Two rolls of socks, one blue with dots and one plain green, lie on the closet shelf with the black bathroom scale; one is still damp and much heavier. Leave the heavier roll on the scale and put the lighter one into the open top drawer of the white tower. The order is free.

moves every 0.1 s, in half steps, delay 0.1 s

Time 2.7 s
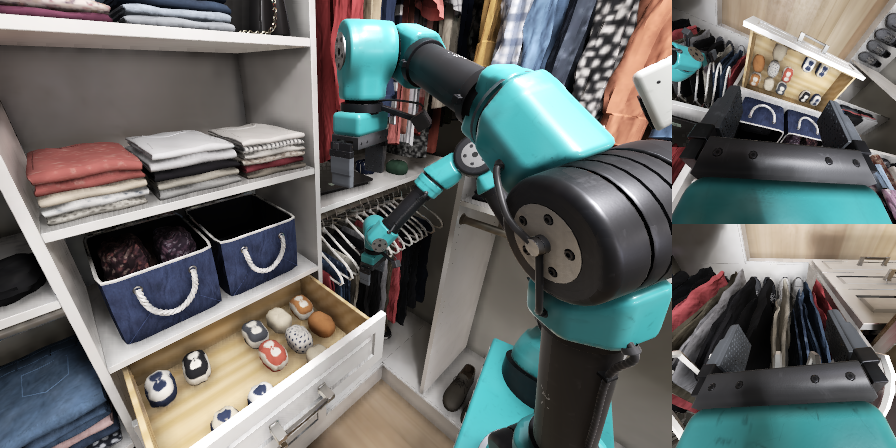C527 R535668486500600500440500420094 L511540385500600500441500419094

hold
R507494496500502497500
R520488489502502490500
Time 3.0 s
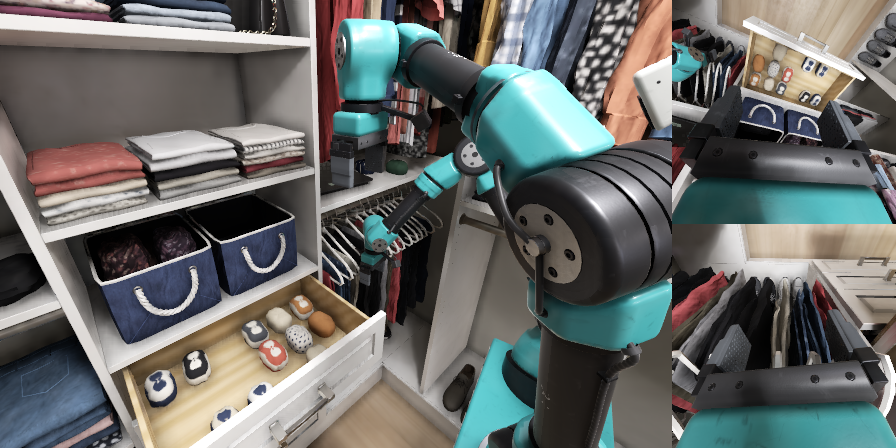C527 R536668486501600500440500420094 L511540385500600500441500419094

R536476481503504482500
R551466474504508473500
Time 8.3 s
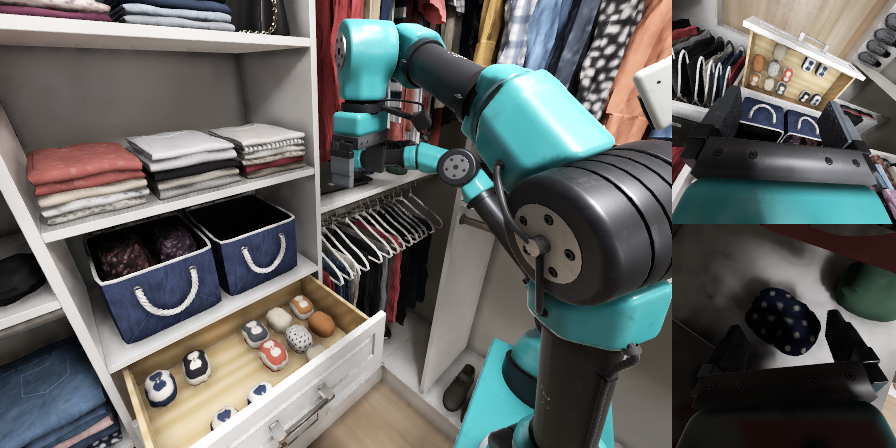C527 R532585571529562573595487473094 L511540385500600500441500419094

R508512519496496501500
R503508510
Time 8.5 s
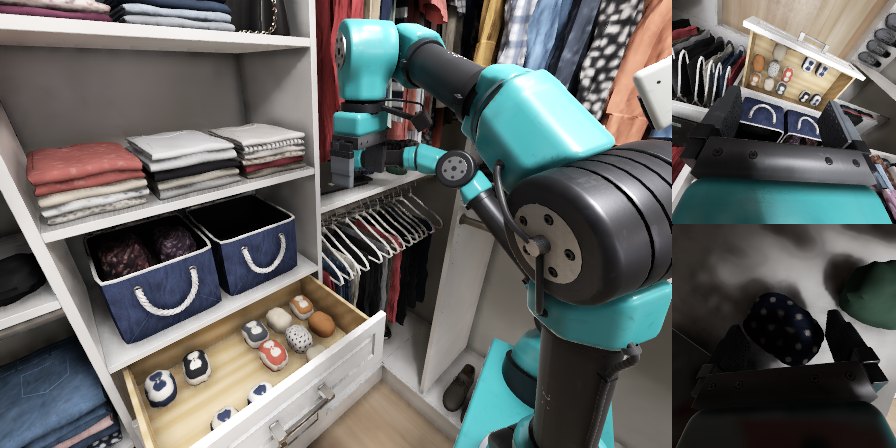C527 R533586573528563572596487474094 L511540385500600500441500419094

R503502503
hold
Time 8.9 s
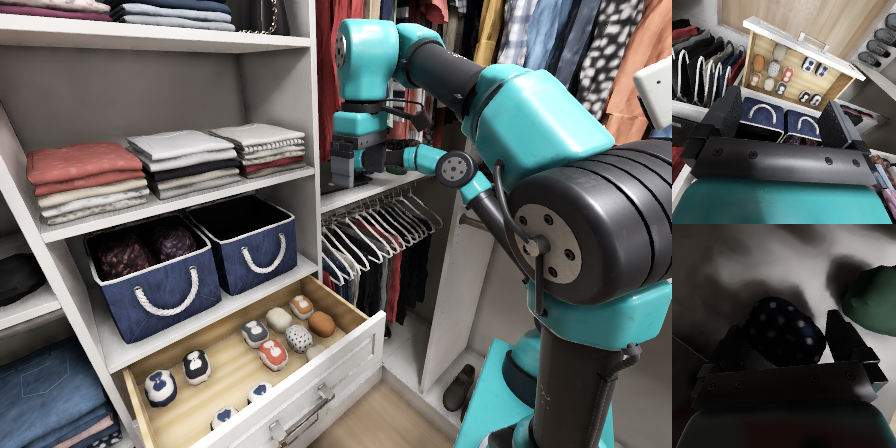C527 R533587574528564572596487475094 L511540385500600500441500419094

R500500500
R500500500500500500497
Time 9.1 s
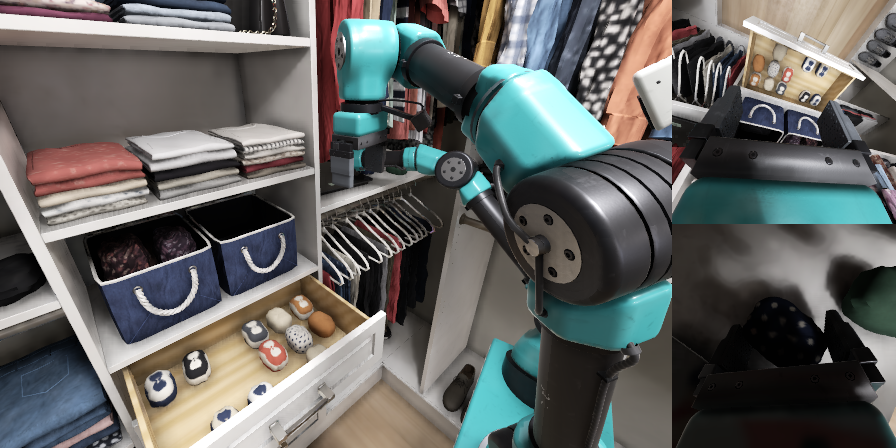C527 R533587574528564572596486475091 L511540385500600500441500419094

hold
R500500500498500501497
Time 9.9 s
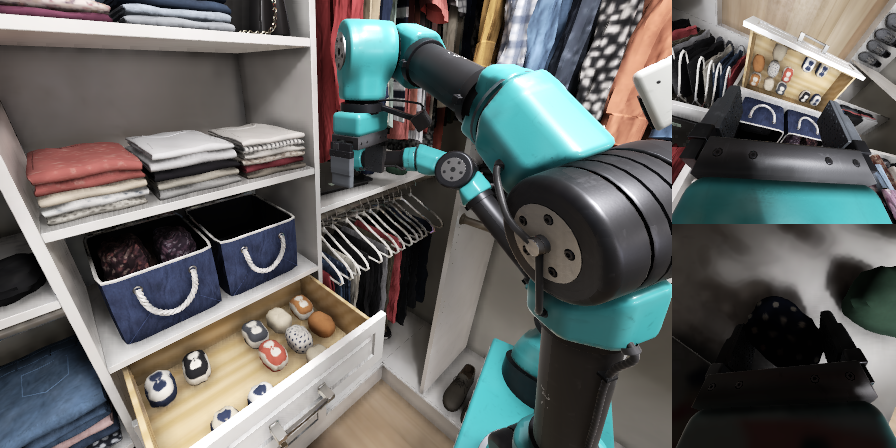C527 R533587574528564572596486475080 L511540385500600500441500419094

hold
R500500500500498500497
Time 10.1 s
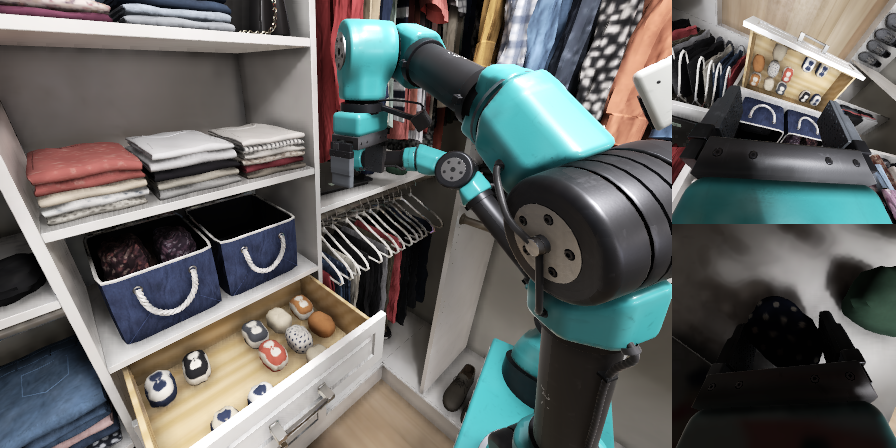C527 R533587574528564572596486475078 L511540385500600500441500419094

hold
R500500500498500501497
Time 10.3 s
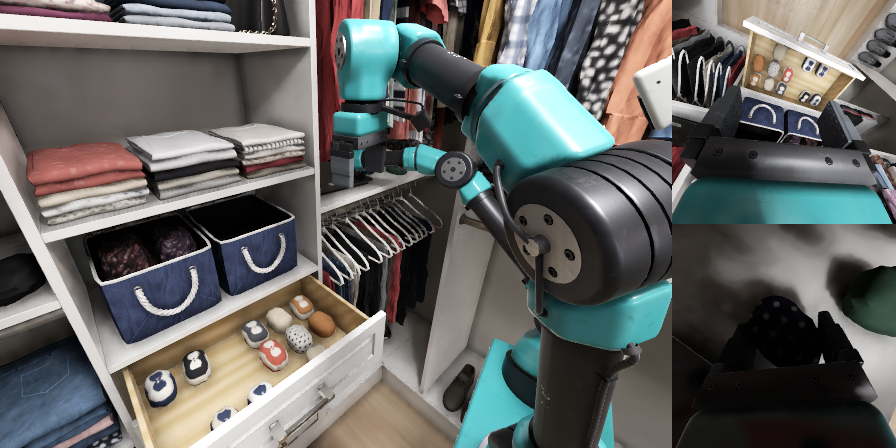C527 R533587574527564572596486476076 L511540385500600500441500419094

hold
R500500500500500500497
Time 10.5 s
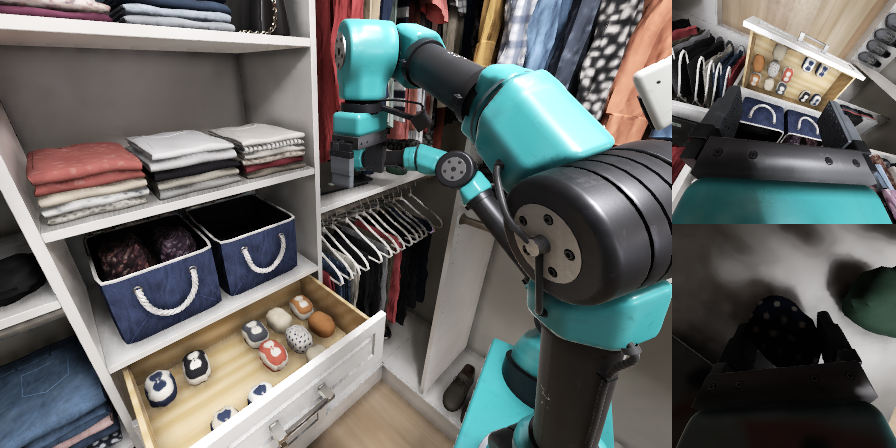C527 R533587574527564572596486476074 L511540385500600500441500419094

hold
R500500500498500501497
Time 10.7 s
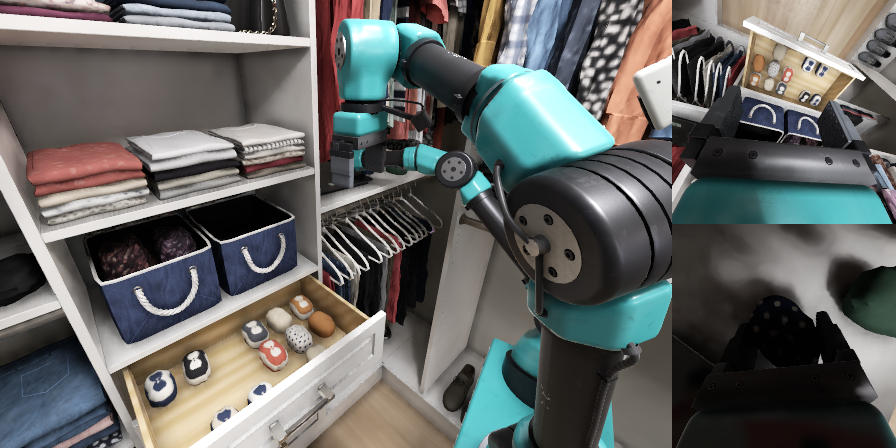C527 R533587574527564572596486476072 L511540385500600500441500419094

hold
R501500502500500500497
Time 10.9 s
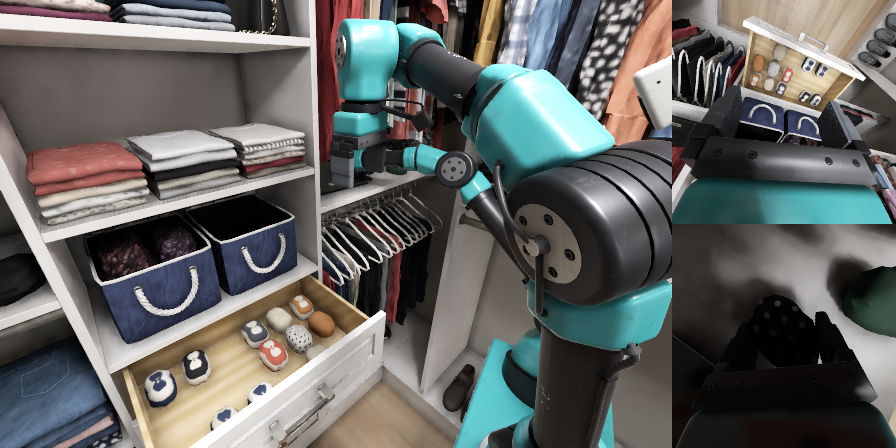C527 R533587574527564572596486476070 L511540385500600500441500419094

hold
R500502500500500500497
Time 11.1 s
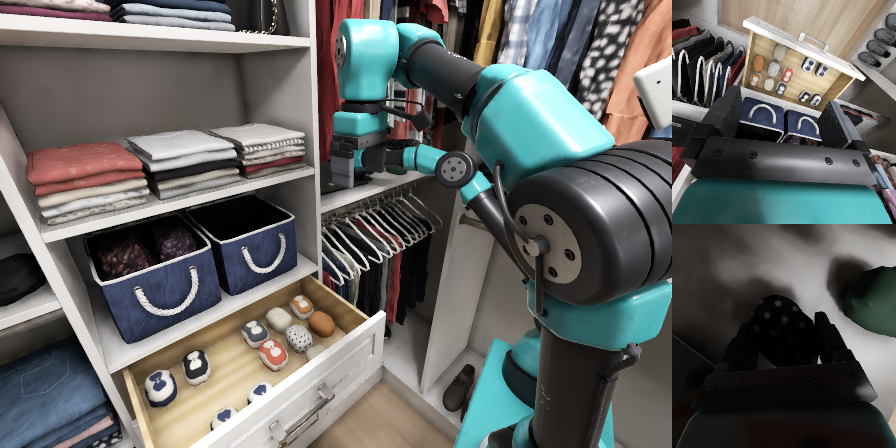C527 R533587574527564572596486476069 L511540385500600500441500419094

hold
R500500500498500501497
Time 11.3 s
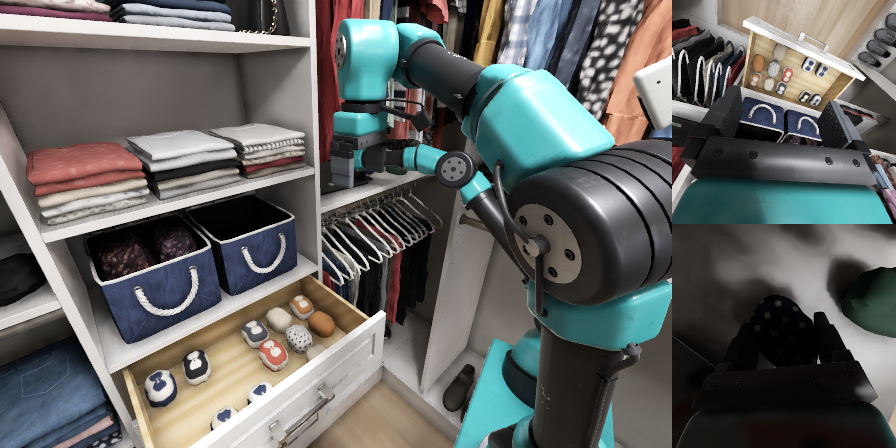C527 R533587574527564572596486476067 L511540385500600500441500419094

hold
R500500500500500500497
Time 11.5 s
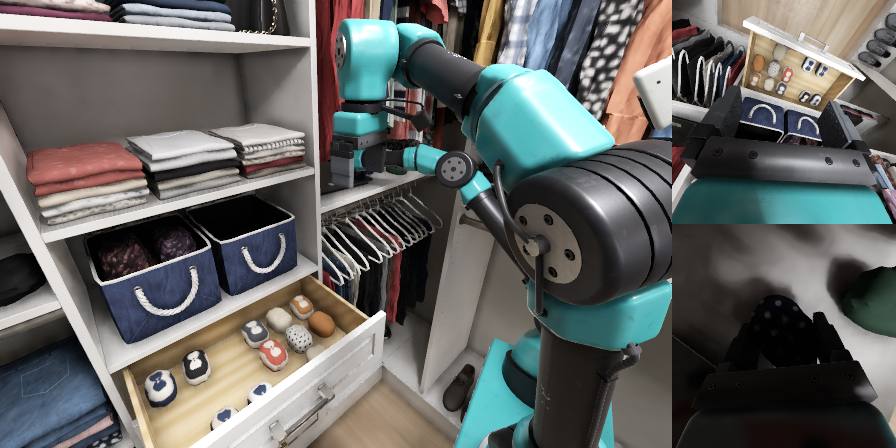C527 R533587574527564572596486476066 L511540385500600500441500419094

hold
R500500500498500501497
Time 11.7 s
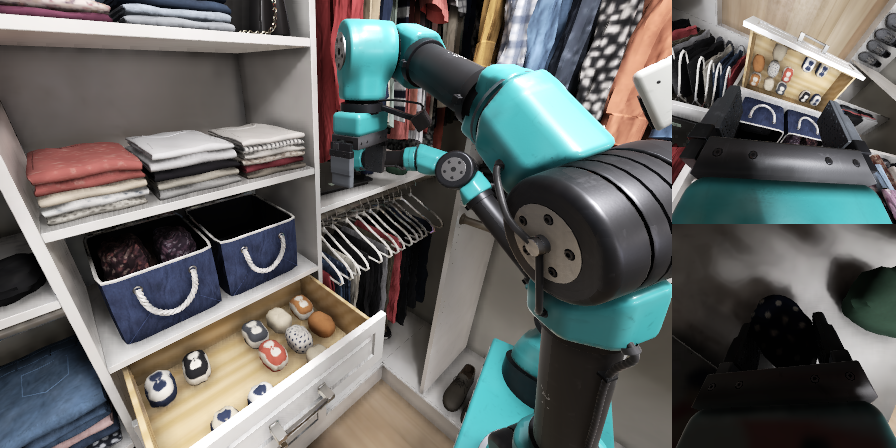C527 R533587574527564572596486476065 L511540385500600500441500419094

hold
R500500500500500500497
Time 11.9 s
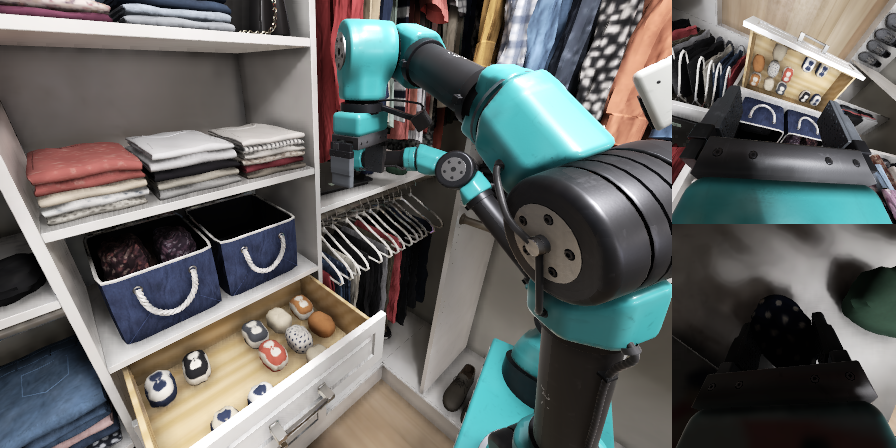C527 R533587574527564572596486476063 L511540385500600500441500419094

hold
R500502500500500503497
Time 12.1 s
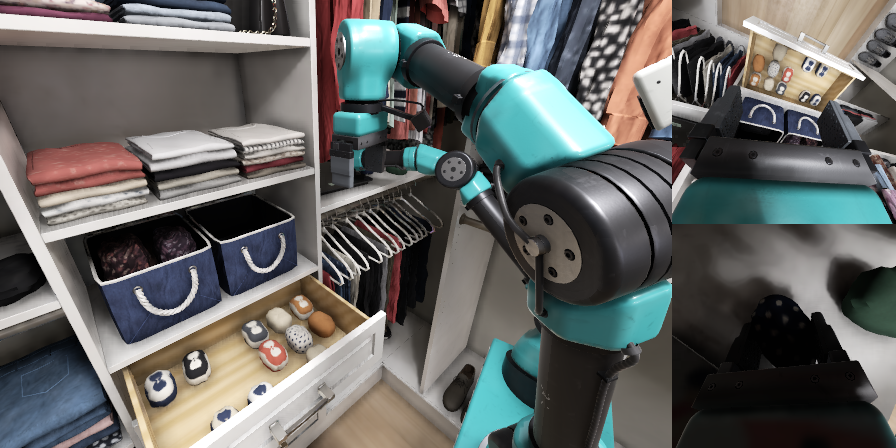C527 R533587574527564572596486476062 L511540385500600500441500419094

hold
R501500502500500500497
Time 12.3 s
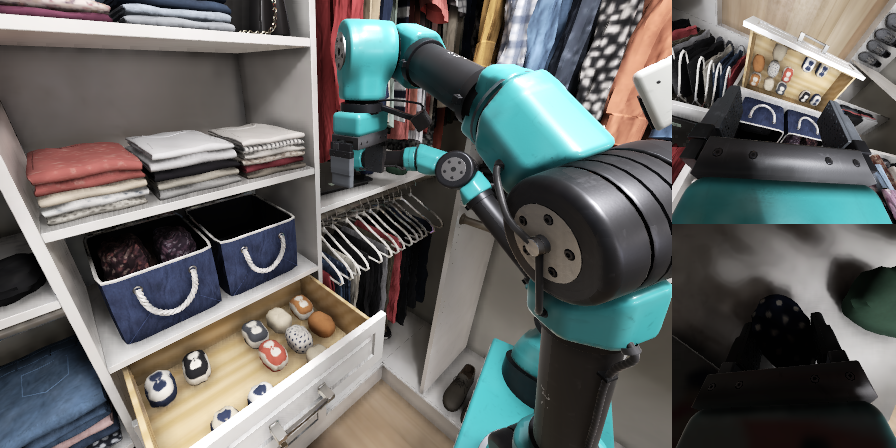C527 R533587574527564572596487476061 L511540385500600500441500419094

hold
R500500500498500501497
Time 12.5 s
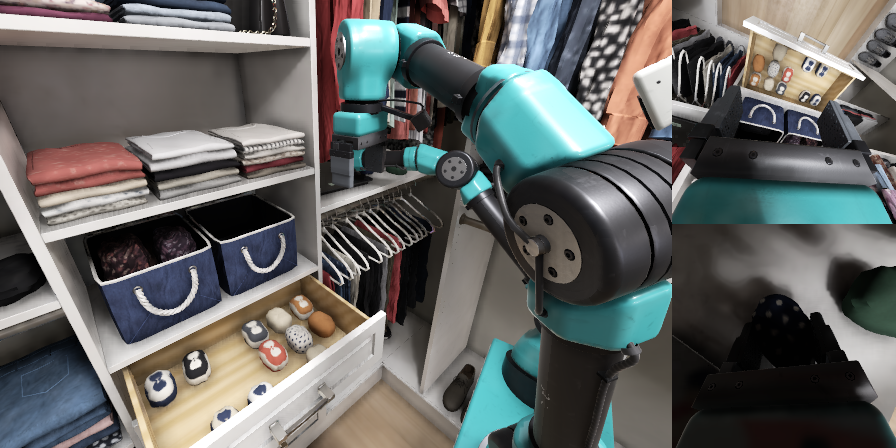C527 R533587574527564572596486476060 L511540385500600500441500419094

hold
R500502500500500500497
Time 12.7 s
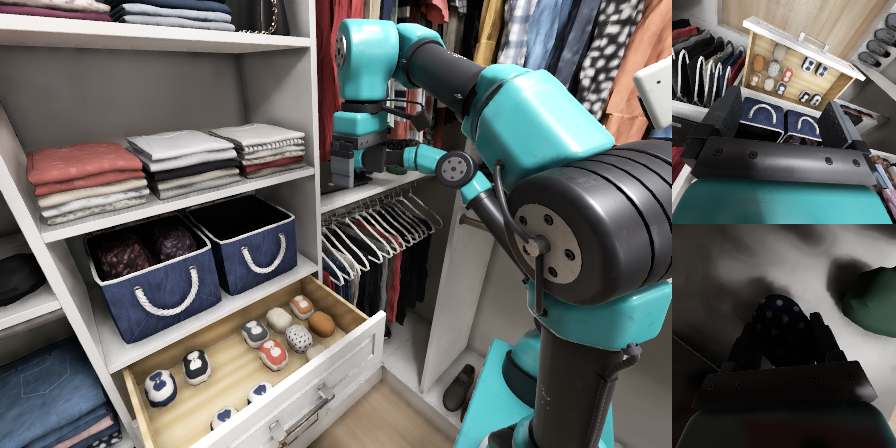C527 R533587574527564572596487476059 L511540385500600500441500419094

hold
R500500500500500500497
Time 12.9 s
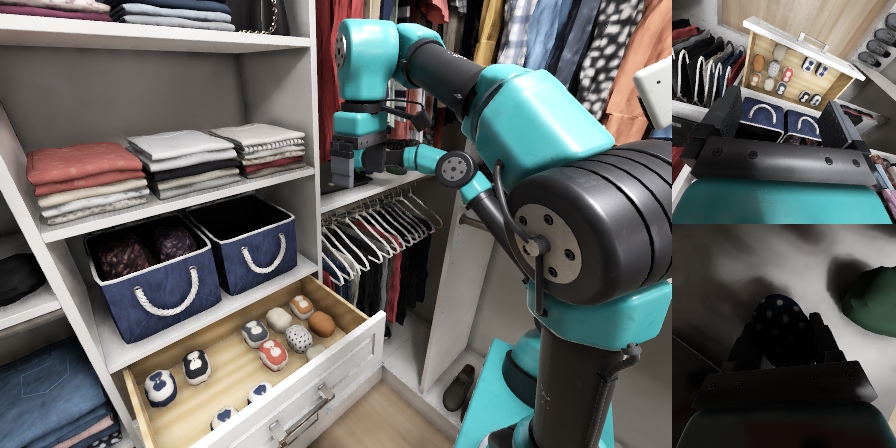C527 R533587574527564572596486476058 L511540385500600500441500419094

hold
R500500500498500501497
hold
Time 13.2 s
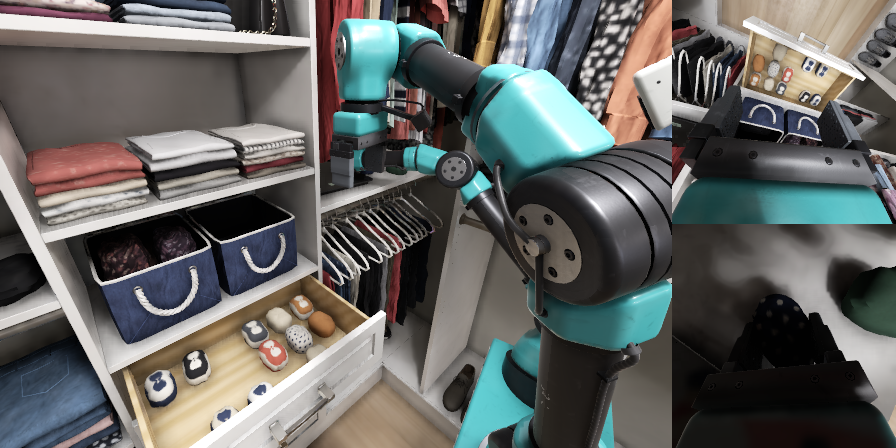C527 R533587574527564572596486476056 L511540385500600500441500419094

R500502500498500501497
R500500500501500502500
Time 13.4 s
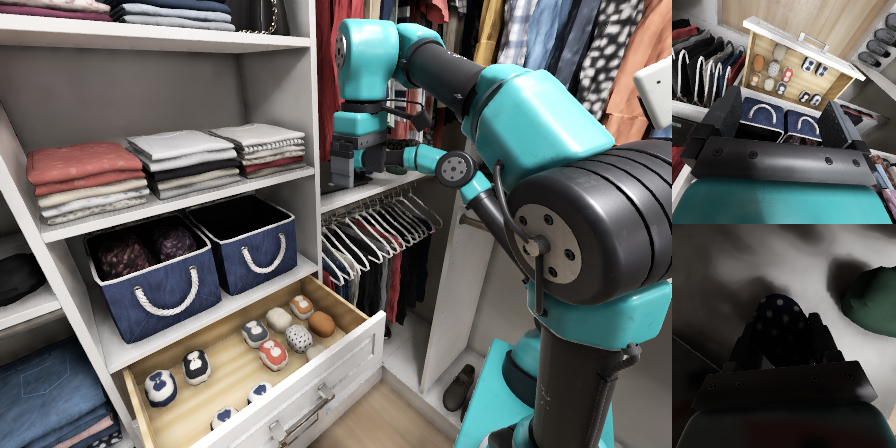C527 R533587574527564572596486476056 L511540385500600500441500419094

R497494500505502503497
R495484497509506508500
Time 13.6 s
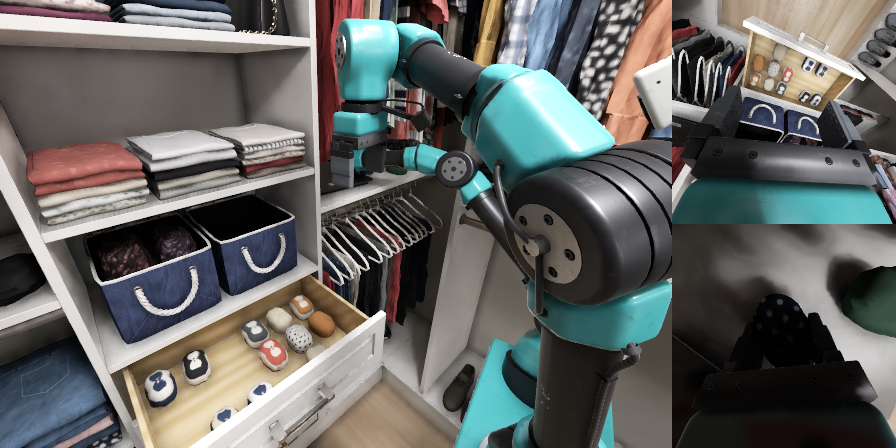C527 R533587574527564572596487476055 L511540385500600500441500419094

R491472495517508514497
R486462493524508517500
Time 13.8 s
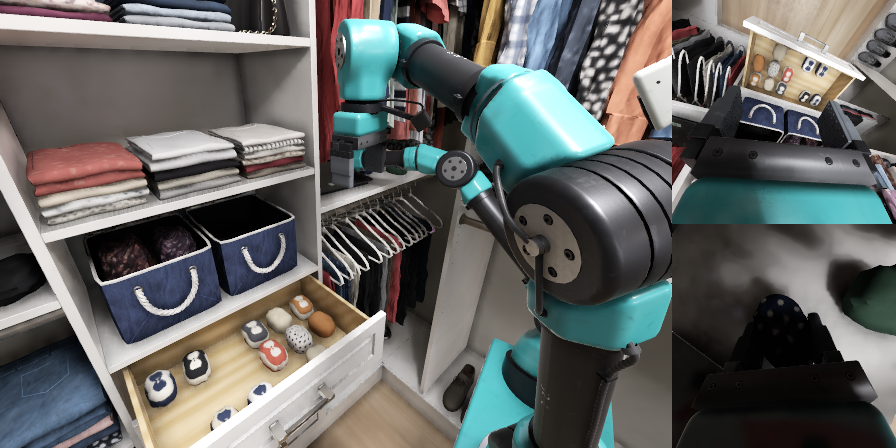C527 R533585574527561575596492472054 L511540385500600500441500419094

R471464487524504517497
R453470484524500517500
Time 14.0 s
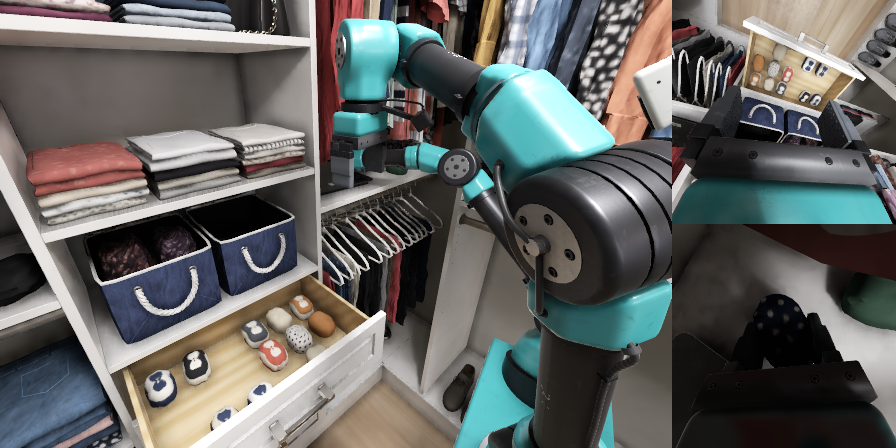C527 R531580573525555579595500469053 L511540385500600500441500419094

R432480481521490516497
R417492481516482513500
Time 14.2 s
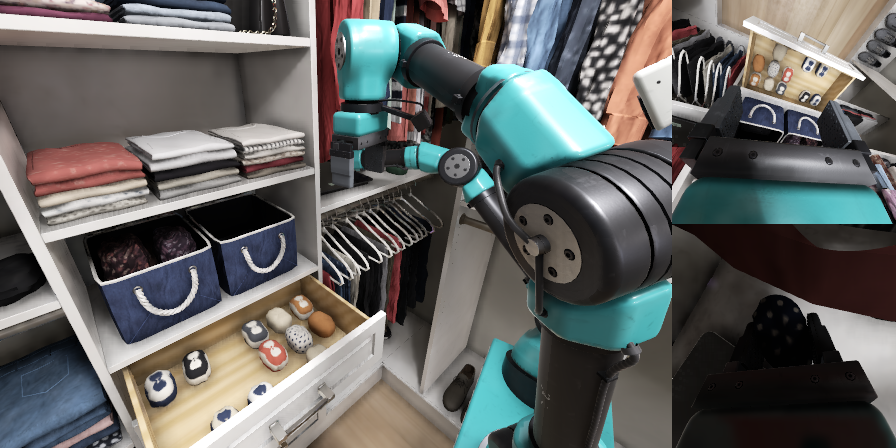C527 R525577571521549584595509471053 L511540385500600500441500419094

R413496479512478508497
R417498481508476504500
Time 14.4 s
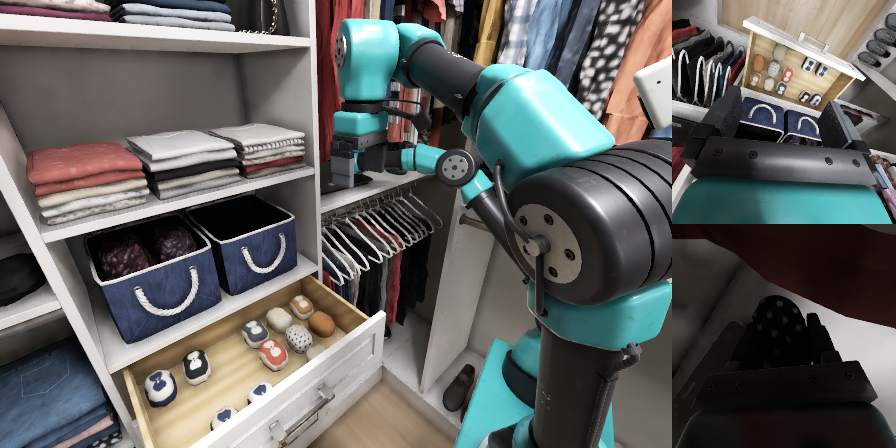C527 R515577569512546588597515479052 L511540385500600500441500419094

R421498480503472497497
R428502482500470490500
